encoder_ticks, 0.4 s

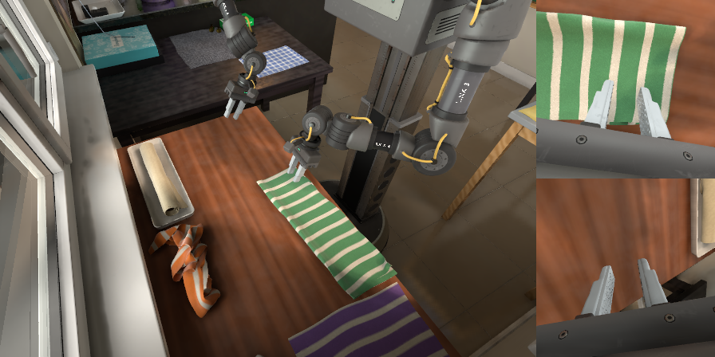R joints 71 39 -131 114 -18 -61 49, 444 -261 911, 53 0 -85, 85 -4 53, 30. L joints 7 14 -51 105 -9 -86 57, 386 79 869, 32 -1 -95, -8 -100 -1, 30. Torso joints 940. Camera 783 602 1606, -32 -57 -76, -86 51 -1
2852,2492,554,3349,1847,1353,2605,30,2129,2213,1471,3240,1942,1072,2693,30,940

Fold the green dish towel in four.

2852,2491,555,3349,1845,1353,2606,30,2166,2164,1377,3158,2188,1081,2576,30,939
